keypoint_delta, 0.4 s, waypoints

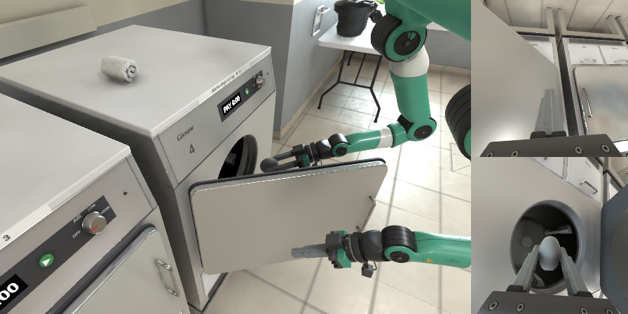R 106 639 723, -93 36 -1, 1 -1 -100, 39. L 152 663 399, -78 57 26, -32 0 -95, 0. Base. Camera 1465, -1 64 77, 100 2 0

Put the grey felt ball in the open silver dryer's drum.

R494553500500503491500504508 L500554500 B500500500
